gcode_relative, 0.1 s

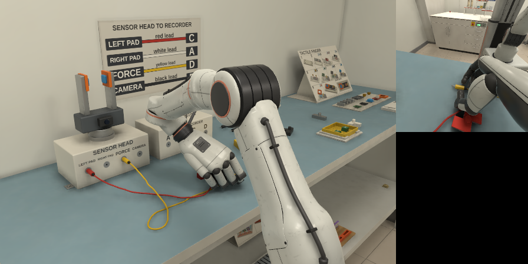R 414 -391 5, -17 -48 -86, -94 34 0, 10, tips 24 44 155, 25 89 157, 9 62 105, -14 57 94, -30 55 85. Base. Camera 9 413 488, 51 -79 -35, -84 -54 -1

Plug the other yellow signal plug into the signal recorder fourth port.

G91 G1 X-0.6 Y-0.1 Z-3.0 A-0.2 B0.1 C0.0 S9.5
